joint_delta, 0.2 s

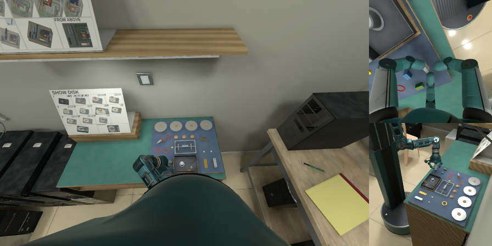R joints -48 1 95 -40 -100 -86, 328 172 898, 0 0 -100, -63 77 0, 21, tips 0 -21 136, 14 8 136, -16 9 136. Torso joints 845. Base. Head 7 54. Camera 103 9 1730, 58 7 -81, 12 -99 0

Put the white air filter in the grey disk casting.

R544491549496497440498t500501499i500500500m502500499 B500500500
